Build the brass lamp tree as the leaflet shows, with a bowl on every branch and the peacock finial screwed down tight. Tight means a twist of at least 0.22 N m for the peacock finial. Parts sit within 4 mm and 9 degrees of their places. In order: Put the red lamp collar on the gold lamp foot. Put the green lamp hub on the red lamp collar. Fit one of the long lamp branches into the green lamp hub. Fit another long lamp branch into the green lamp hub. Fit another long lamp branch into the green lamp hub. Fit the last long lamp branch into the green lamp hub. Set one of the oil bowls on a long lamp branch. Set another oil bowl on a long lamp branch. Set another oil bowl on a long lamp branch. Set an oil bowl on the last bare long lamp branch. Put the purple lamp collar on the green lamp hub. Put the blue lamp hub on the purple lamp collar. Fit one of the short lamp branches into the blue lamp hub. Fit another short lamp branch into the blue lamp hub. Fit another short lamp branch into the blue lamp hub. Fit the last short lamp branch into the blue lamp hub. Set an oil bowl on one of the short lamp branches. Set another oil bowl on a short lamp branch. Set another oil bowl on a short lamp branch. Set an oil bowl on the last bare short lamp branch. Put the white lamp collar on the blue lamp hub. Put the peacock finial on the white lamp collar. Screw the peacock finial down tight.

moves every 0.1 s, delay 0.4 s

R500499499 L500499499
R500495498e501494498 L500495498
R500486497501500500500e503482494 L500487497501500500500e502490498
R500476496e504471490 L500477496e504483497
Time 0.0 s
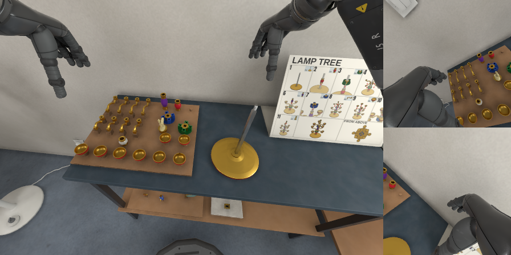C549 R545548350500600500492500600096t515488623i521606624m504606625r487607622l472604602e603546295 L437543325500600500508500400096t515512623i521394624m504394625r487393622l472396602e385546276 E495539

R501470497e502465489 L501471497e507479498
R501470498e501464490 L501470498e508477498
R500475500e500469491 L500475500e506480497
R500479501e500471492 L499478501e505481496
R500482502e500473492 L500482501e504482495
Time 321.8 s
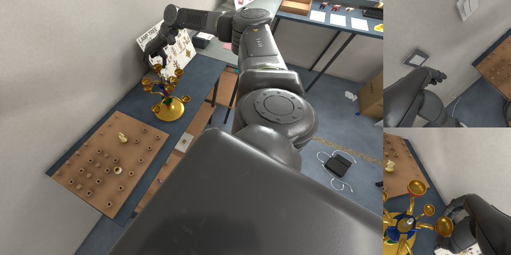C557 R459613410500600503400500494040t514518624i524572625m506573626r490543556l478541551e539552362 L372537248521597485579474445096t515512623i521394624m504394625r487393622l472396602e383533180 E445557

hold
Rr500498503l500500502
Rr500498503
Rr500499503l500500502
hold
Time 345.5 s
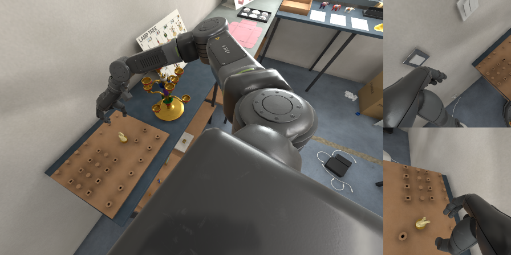C557 R418633348500600500409500459050t515514624i524579625m507580625r490540566l478539560e514558362 L372537248521597485579474445096t515512623i521394624m504394625r487393622l472396602e384532180 E445557

hold
hold
hold
hold
hold
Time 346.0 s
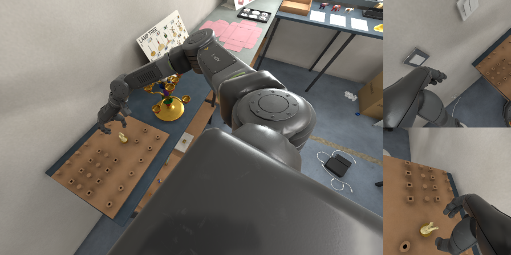C557 R416644343500600500409500459050t515514624i524579625m507580625r490540566l478539560e508564359 L372537248521597485579474445096t515512623i521394624m504394625r487393622l472396602e384533180 E445557

R501499500
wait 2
R503506496
R505513492
R505521491
R503523494
R502527497
R501527500
R501527500
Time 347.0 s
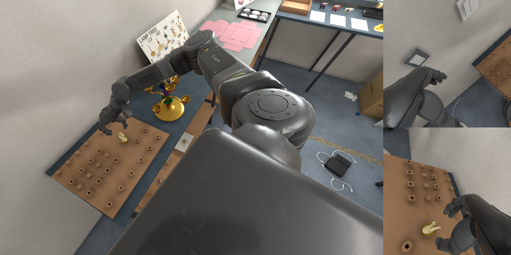C557 R417647342500600500409500459050t515514624i524579625m507580625r490540566l478539560e508565359 L372537248521597485579474445096t515512623i521394624m504394625r487393622l472396602e384533180 E445557

R501524500t500504500i500498500m500497500e494514493
R501519499t500506500i500495500m500495500
R501514499m500495500
R501507500t500504500i500496500m500495500
Rt500503500i500496500m500495500
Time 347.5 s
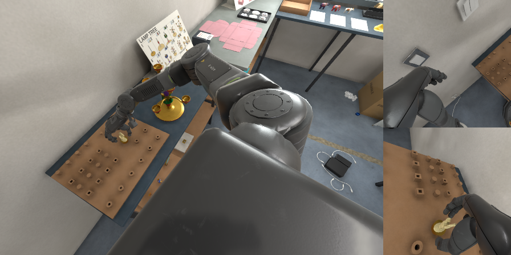C557 R417660341500600500409500459050t515514624i524579625m507580625r490540566l478539560e506574356 L372537248521597485579474445096t515512623i521394624m504394625r487393622l472396602e384533180 E445557

Rt500503500i500496500m500495500
Rt500503500i500496500m500495500
Rt499504500i500496500m500495500
Ri500496500m500495500
Rt500504500i500496500m500501500
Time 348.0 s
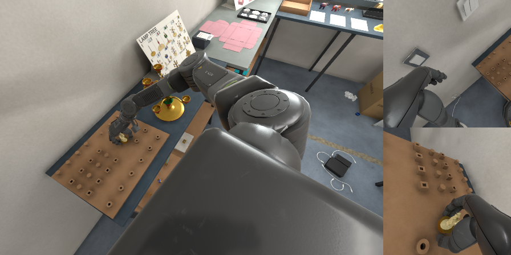C557 R418667341500600500409500459036t515521624i523573625m507572625r490540566l478539560e505577354 L372537248521597485579474445096t515512623i521394624m504394625r487393622l472396602e384533180 E445557

Rt500499500i500496500
Rt500501500i500501500m500498499
Rt501516496i499494498m499490497r500500499l501501499
Rt503528491i498488496m499485495r500500497l501500497
Rt502525491m499488495l501500497
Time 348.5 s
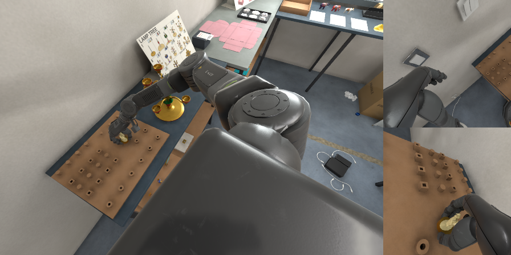C557 R418667341500600500409500459027t515525624i524567625m507568626r490540566l478539560e505577354 L372538248521597485579474445096t515512623i521394624m504394625r487393622l472396602e384533180 E445557

Rt503527490i498486496m500486494r500500497
R500498499t502527490r500500497l501500497
R500493499
R501487499r500500497l500500498
R501482500l500500498
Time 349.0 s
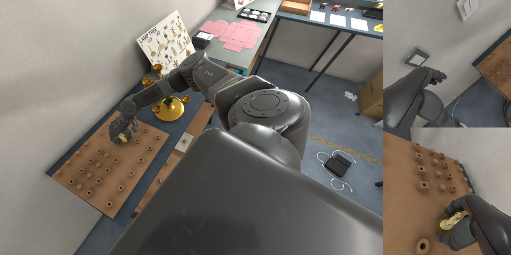C557 R418667341500600500409500459023t515528624i523566625m506565625r490540563l479539557e505577354 L372537248521597485579474445096t515512623i521394624m504394625r487393622l472396602e384533180 E445557

R501480500r500501497l500501498
R500478500t502530488i498484494m499484493l500501498
R501479499t503534485i498482493m499483492
R501485500t504537483i498480493m499481491r499501499l500501499
R501493500t504537483
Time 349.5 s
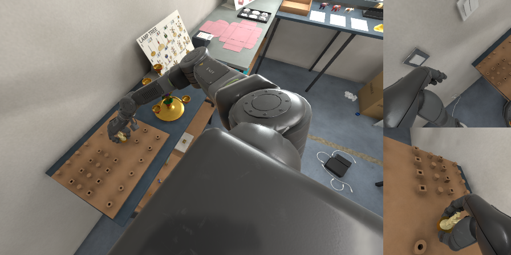C557 R418662341500600500409500459023t515528624i523566625m506565625r491540559l479539553e506575355 L372537248521597485579474445096t515512623i521394624m504394625r487393622l472396602e384533180 E445557

Rr499501499l500501499
Ri497480492r500502499l500501499
hold
R501495499
R502488500
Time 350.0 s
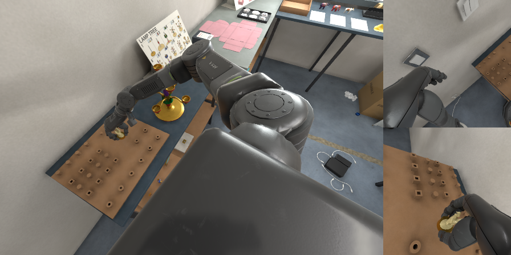C557 R418656341500600500409500459022t515529624i524566625m506565625r490542557l479541551e507571357 L372537248521597485579474445096t515512623i521394624m504394625r487393622l472396602e384533180 E445557

R505479503500499500500e505487505
R509472509500496500500e511484507
R514465514500492500500
R519458519500488500500
R523451523500484500500
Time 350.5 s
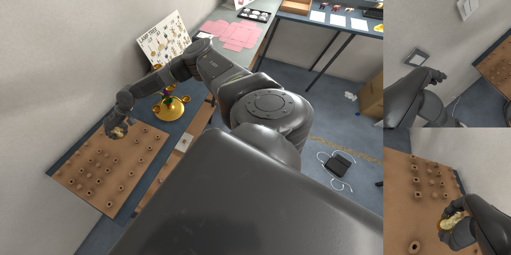C557 R418653341500600500409500459022t515529624i524566625m506565625r490543556l478542551e508570358 L372538248521597485579474445096t515512623i521394624m504394625r487393622l472396602e384533180 E445557

R525446525500480500500
R526444526500477499500e514481504
R526442526500475499500e508480503
R527443528500474499500e503481502
R529445530499473499500e499481501
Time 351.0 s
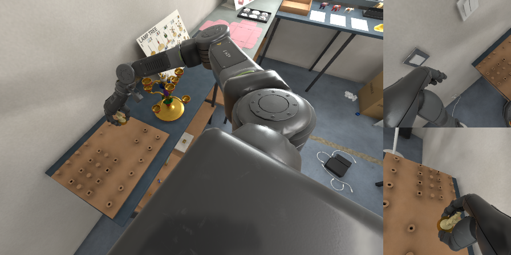C557 R426634350500600500418500443022t515529624i524566625m506565625r490543556l478542551e517562361 L372537248521597485579474445096t515512623i521394624m504394625r487393622l472396602e384533180 E445557

R532453533499473499500e495483500
R537461538500473499500e492486500
R541472542500475499500e493489499
R544484545500477499500e491492499
R542492543500481499500
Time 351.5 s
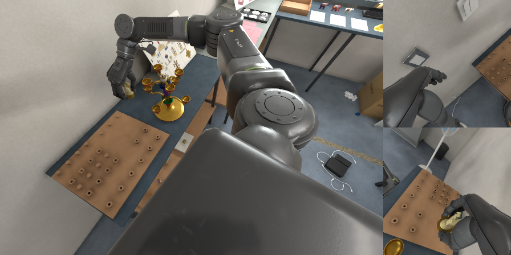C557 R439608364500600500449500414022t515529624i524566625m506565625r490543556l478542551e521553363 L372538248521597485579474445096t515512623i521394624m504394625r487393622l472396602e384533180 E445557

R538497538500485499500
R531502531501490499500
R524509523501493499500
R515513514
R507515506
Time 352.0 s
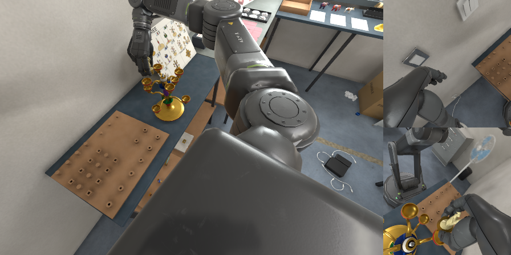C557 R459598385499600500485500401022t515529624i524566625m506565625r490543556l478542551e519548363 L372537248521597485579474445096t515512623i521394624m504394625r487393622l472396602e384533180 E445557

R503512501
R502505499501500499500
hold
hold
R500498499
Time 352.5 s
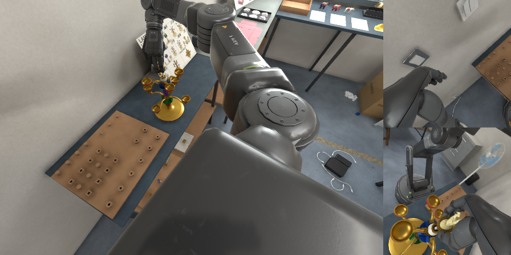C557 R467603394500600500493500400022t515529624i524566625m506565625r490543556l478542551e515550362 L372537248521597485579474445096t515512623i521394624m504394625r487393622l472396602e384533180 E445557

Rt503536484i497479492
hold
hold
hold
hold
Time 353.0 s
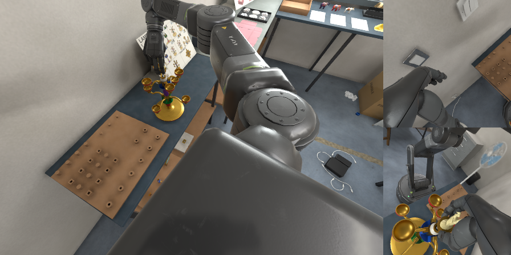C557 R467604394500600501493501400022t515529624i524566625m506565625r490543556l478542551e515551362 L372537248521597485579474445096t515512623i521394624m504394625r487393622l472396602e384533180 E445557

R500498497
hold
hold
hold
R502502499
R502505499501500501500
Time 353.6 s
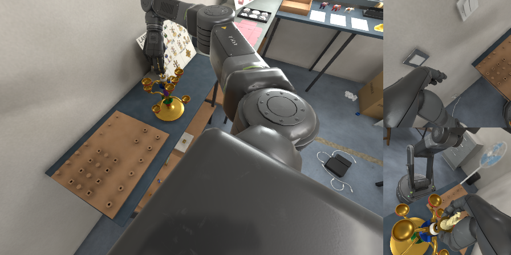C557 R467604394500600501493501400022t514529624i524566625m506565625r490543556l478542551e515551362 L372537248521597485579474445096t515512623i521394624m504394625r487393622l472396602e384533180 E445557

R502506499
R501505498
R500505498
R500504498
R500502499
hold
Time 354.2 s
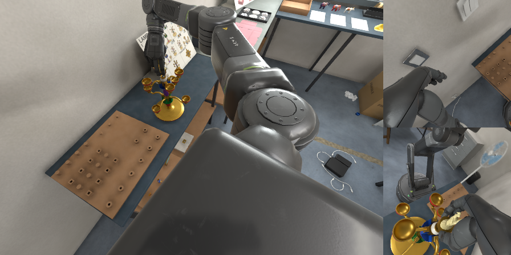C557 R468606394500600502493501400022t514529624i524566625m506565625r490543556l478542551e516551362 L372537248521597485579474445096t515512623i521394624m504394625r487393622l472396602e384533180 E445557

hold
hold
R501498498501518500500t505537483e519498503
R501498499501538500500
R501498499501552500500
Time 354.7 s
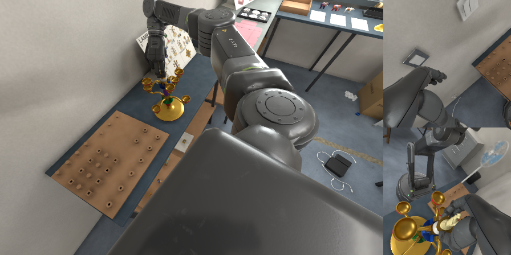C557 R467609394500600501493501400022t514528624i524565625m505565625r490543556l478542551e516553362 L372537248521597485579474445096t515512623i521394624m504394625r487393622l472396602e384533180 E445557

R501499499501557500500e562498498
R501499499501560501500
R501499499501560501500
R501498499501556501500
R502499500501552500500
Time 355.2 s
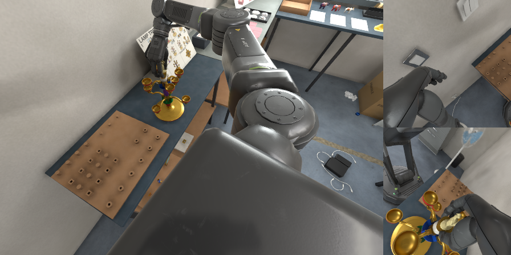C557 R468609394501600501454502411022t514528624i524565625m506565625r490543556l478542551e529553363 L372537248521597485579474445096t515512623i521394624m504394625r487393622l472396602e384533180 E445557

R502499500501548500500
R502499500501544500500
R502499499500542500500
R502499499500541500500t506537483
R502499499500541499500
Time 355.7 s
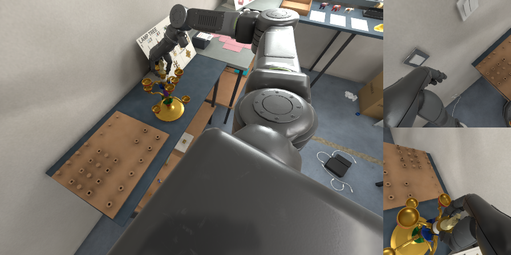C557 R467609394502600501401502487022t514528624i524565625m506565625r490543556l478542551e555551359 L372538248521597485579474445096t515512623i521394624m504394625r487393622l472396602e383533180 E445557

R502499499501542499500
R502499499501546499500e487498507
R502499499501550499500
R502499500500554499500
R502499499500557499500
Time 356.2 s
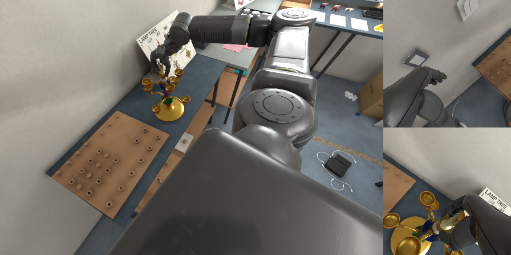C557 R467609394501600499417501555022t514529624i524565625m506565625r490543556l478542551e561550356 L372538248521597485579474445096t515512623i521394624m504394625r487393622l472396602e384533180 E445557

R502498499500559499500e449501513
R502498499500560499500
R502498499500560499500
R502498499500560499500e450506503
R502499499499559500500e451500501
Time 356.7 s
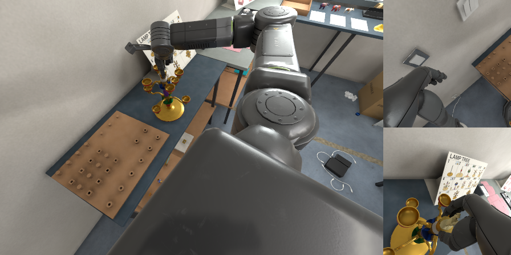C557 R467609394500600499487501599022t515528624i524565625m506565625r490543556l478542551e550550360 L372538248521597485579474445096t515512623i521394624m504394625r487393622l472396602e384533180 E445557

R502499499499558500500e456490498
R502499498500556500500e459484497
R502498498500552500500e464481496
R502498499500537500500e476488496
R502498499500518500500
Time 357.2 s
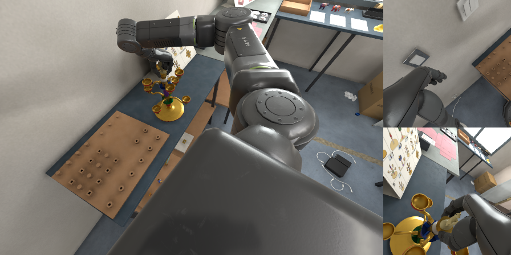C557 R468609394499600499577501564022t515528624i524565625m506564624r490543556l478542551e525551363 L372538248521597485579474445096t515512623i521394624m504394625r487393622l472396602e384533180 E445557

hold
R502498498500500501500
hold
Rt503528490i497485495m500488495
Rt501508498i499496499m500496499e498497499
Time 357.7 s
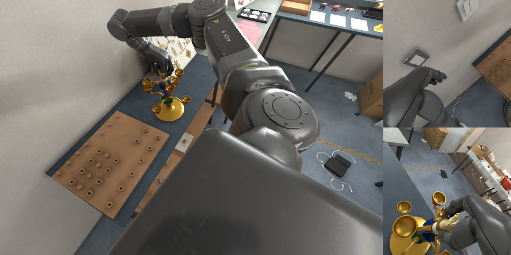C557 R468610393500600499600500497022t515528624i524565625m505564624r490543556l478542551e511545361 L372538248521597485579474445096t515512623i521394624m504394625r487393622l472396602e384533179 E445557

Rt500499500i500501500m500501500
Re498495499
R501499499t500500499i500502500m500502500
Rt500500499i500503500m500503500
Rt499496499i500506500m500506500r500499502l500499501
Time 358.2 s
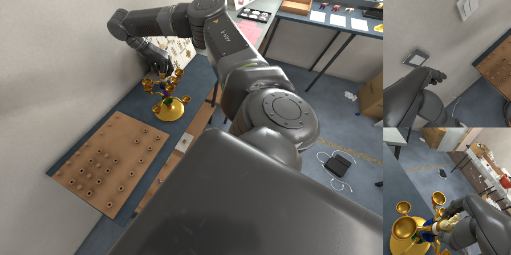C557 R468610393499600499600501496023t515526624i523565625m506564625r490543556l478542551e511545361 L372538248521597485579474445096t515512623i521394624m504394625r487393622l472396602e384533179 E445557

Rt499496500r500498504l500498504
Ri500502501r500497505l501498506
Rt500500501m501502501r500499506
hold
Rr500500504l500500502
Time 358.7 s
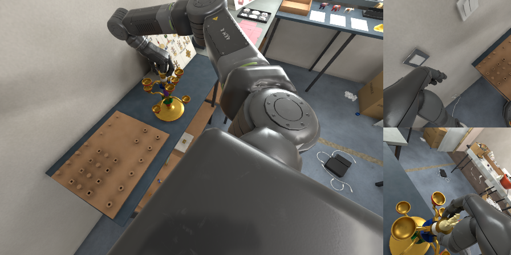C557 R468609394499600499600501497031t515523624i524569625m506568625r490543556l478542551e510544361 L372538248521597485579474445096t515512623i521394624m504394625r487393622l472396602e384533180 E445557

R500499499500496500500i500501500r500500502
R500498499500480499500r500500502l500500502e506491500
R500497499501462499500
R501496498501448499500
R501497498501443500500
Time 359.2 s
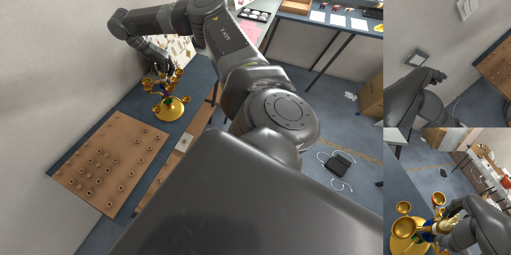C557 R468609394499600499600501497036t515521624i524572626m507572626r490541564l479539557e510544361 L372538248521597485579474445096t515512623i521394624m504394625r487393622l472396602e384533180 E445557

R501499499500441500500
R500499499500442500500
R500499499500442500500
R501499499500442500500e552504495
R502499499500441500500
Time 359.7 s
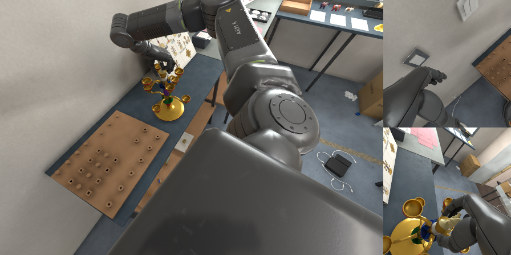C557 R468608394500600500582500557037t515521625i524573626m507572626r490541566l478539559e521539363 L372537248521597485579474445096t515512623i521394624m504394625r487393622l472396602e384532180 E445557

R501498499500442501500
R501499499500446501500
R501499499500449501500
R501499500500454501500
R501499500500459501500
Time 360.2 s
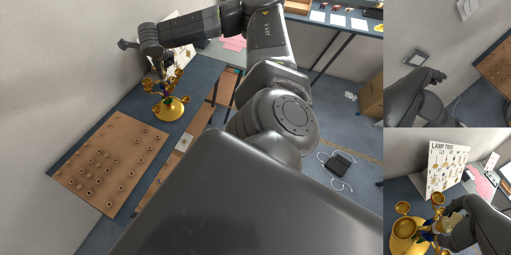C557 R467609393501600500496500600037t515521625i524573626m507572626r490541566l478539559e545541361 L372538248521597485579474445096t515512623i521394624m504394625r487393622l472396602e383533180 E445557

R500498501499461501500
R500498501499462501500
R500498500500462501500
R501499500500462500500
R501498500500460500500
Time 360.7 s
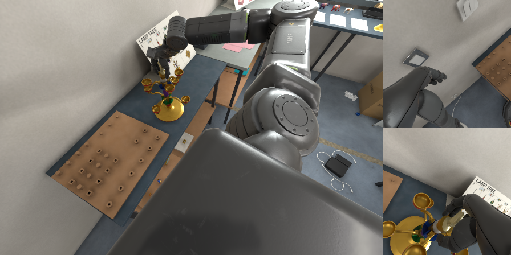C557 R467609393501600500423500563037t515521625i524573626m507572626r490541566l478539559e560545356 L372538248521597485579474445096t515512623i521394624m504394625r487393622l472396602e383533180 E445557

R500498499500456500500
R499498498500451501500
R499499498500446501500
R499499499500443501500
R499499499500441500500
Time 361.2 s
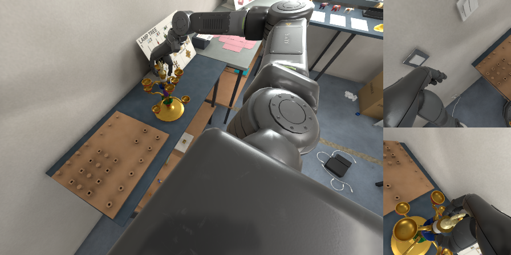C557 R468609394501600500400501503037t515521625i524573626m507572626r490541566l478539559e557546358 L372538248521597485579474445096t515512623i521394624m504394625r487393622l472396602e383533180 E445557

R499498499500442499500t500504500i500495500m500496500
R500498498500446499500t500506500i500494500m500494500
R501498498500454499500i500493500m500494500
R501498498501472499500t500505500i500493500m500494500
R501498498501488499500t500500499i500493500m500497500
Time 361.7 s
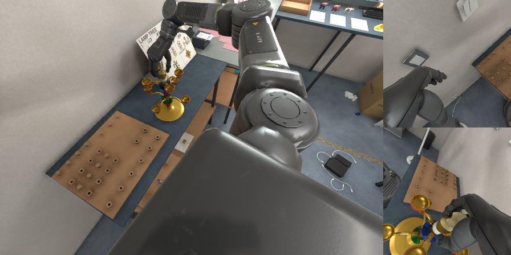C557 R467609394499600500436499423037t515521625i524573626m507572626r490541566l478539559e535548363 L372538248521597485579474445096t515512623i521394624m504394625r487393622l472396602e383533180 E445557

Rt501511497i499494498m500496498
Rt502528491i498488495m499489495r500500497l500500498
Rt504541483i497481492m499483492l501500497
Rt505541481i497480492m499482491r500500497
Rt506541481i497478492m499481491r500500497l501501498
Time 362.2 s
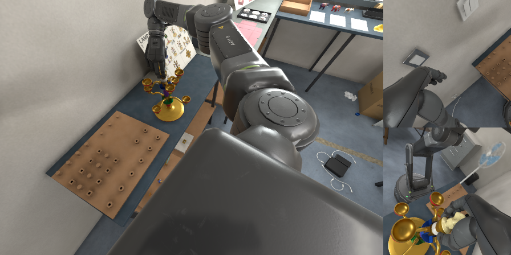C557 R467609394499600499493499400026t515524625i524565627m507565626r490541566l478539559e515550362 L372538248521597485579474445096t515512623i521394624m504394625r487393622l472396602e384533180 E445557

Rr500500497l500500498
Rr500500497l500500498
R501498498501512500500r500500497l500500498
R502498498501530500500e534496505
R502498498501546500500i495479491r500501497l500501498
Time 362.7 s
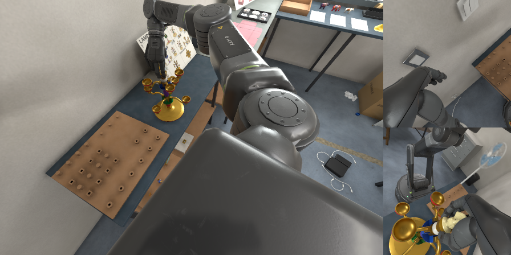C557 R467609394500600499493499400022t515527624i524564626m506564625r490541562l479540556e514550362 L372538248521597485579474445096t515512623i521394624m504394625r487393622l472396602e384533179 E445557

R502499498500555500500
R502499499500559500500e567495495
R502499499500560500500t508540481r499501499l500501499
R501499498501558500500
R501499498501553501500
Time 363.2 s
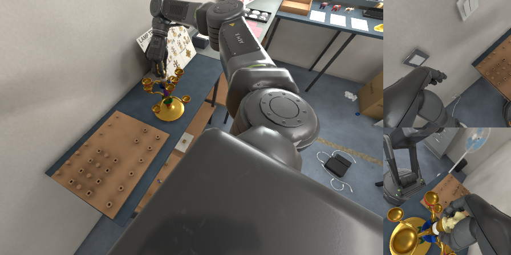C557 R468608394500600500461500408022t513527624i525564626m506564625r490541558l479540553e525548363 L372537248521597485579474445096t515512623i521394624m504394625r487393622l472396602e384533180 E445557

R502499498501549500500
R502499498500545500500
R501499498500541500500
R501499498500539500500
R501499498500539500500
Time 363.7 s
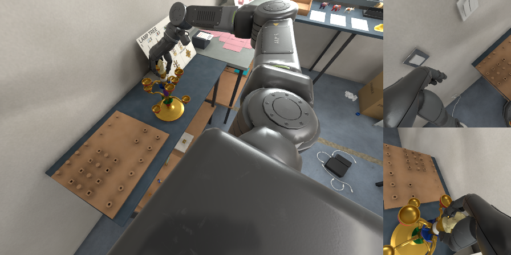C557 R467609394500600500402500479022t514528624i523565625m505564625r490542556l478542551e553547359 L372537248521597485579474445096t515512623i521394624m504394625r487393622l472396602e383533180 E445557

R501499498500539500500
R501499498501540499500e492496503
R500499498500545499500t506539482i497476491r500501499
R500498498500549500500
R500498498500553500500e464494512 Le500501501
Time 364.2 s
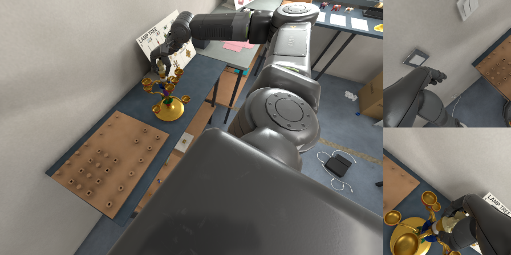C557 R467609394500600500412500547022t515528624i523565626m505565625r490542556l478542551e562547356 L372537248521597485579474445096t515512623i521394624m504394625r487393622l472396602e383533180 E445557

R500498498500557499500
R500498498500559499500
R500498499500559499500e445494509
R500498499500559500500
R501498499500559500500
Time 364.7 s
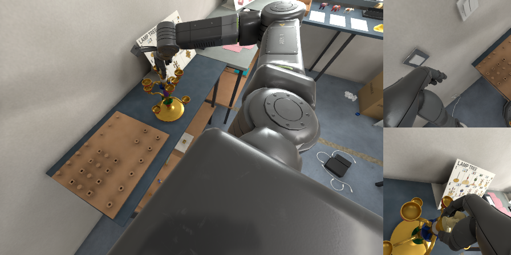C557 R467609394499600500470500595022t515528624i524565626m506564625r490543556l478542551e553546359 L372538248521597485579474445096t515512623i521394624m504394625r487393622l472396602e383533180 E445557

R501498499500559500500
R501499499499559500500e454501497 Le500500500
R501499499499555500500e458491494
R501498499499551500500e462487493
R501498499500535500500
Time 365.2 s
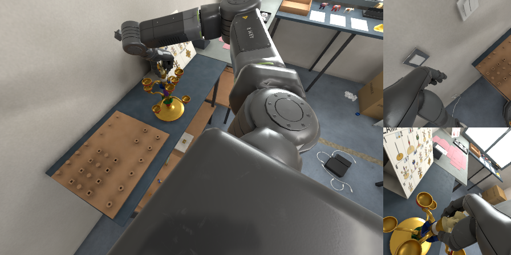C557 R467609394500600501564500577022t515528624i524565626m506564625r490543556l478542551e528544363 L372538248521597485579474445096t515512623i521394624m504394625r487393622l472396602e384533180 E445557

R501498499500517501500
R501498499500504501500
hold
hold
Rt504527490i497484495m500488495
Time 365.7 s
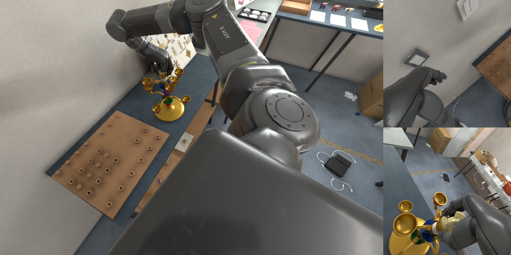C557 R468609393501600500600499500022t515528624i524565626m506564625r490543556l478542551e510542361 L372537248521597485579474445096t515512623i521394624m504394625r487393622l472396602e384533180 E445557

Rt501507499i499496499m500497499
Rt500499500i500501500m500501500
Rt500499500i500501500m500501500
Rt500499500i500502500m500502500
Rt500499500i500502500m500502500
Rt500495500i500506500m500507500r500499502l500499501
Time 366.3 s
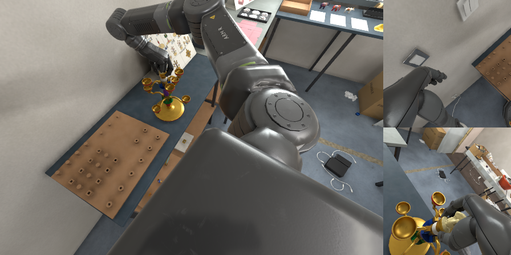C557 R467609394501600500600499497024t515526624i524565626m506565625r490543556l478542551e509542361 L372537248521597485579474445096t515512623i521394624m504394625r487393622l472396602e384532180 E445557

Rm500506500r500498506l500500503
Rt500498500m500503500r500499504l500499503
Rl501498506
Rr500498503
Rr500498504
R501499499500494500500l500500502
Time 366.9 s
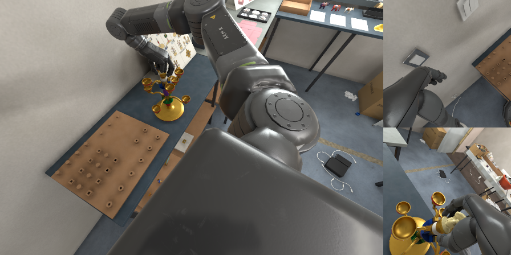C557 R467609394500600500600500497037t515520624i524572626m506572625r490541560l478541553e509542361 L372537248521597485579474445096t515512623i521394624m504394625r487393622l472396602e384533180 E445557

R501499499500478500500r500500502
R501499499500460500500e521489503
R501499499500448500500r500501501
R501498498500443500500r500501501
R501498498500442500500r500501501e543491502
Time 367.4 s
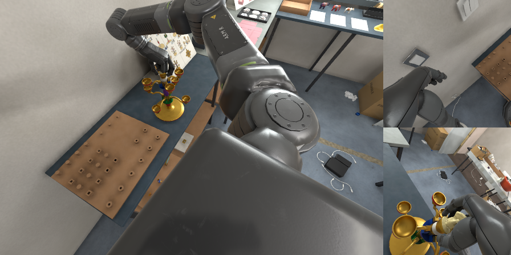C557 R467609394500600499600500502037t515521624i524573626m506572625r490539564l478539559e509542361 L372537248521597485579474445096t515512623i521394624m504394625r487393622l472396602e384533180 E445557

R501499499500442500500
R501499499500442501500
R501499499500442501500
R501499499500441501500e557508491
R501499499500442500500
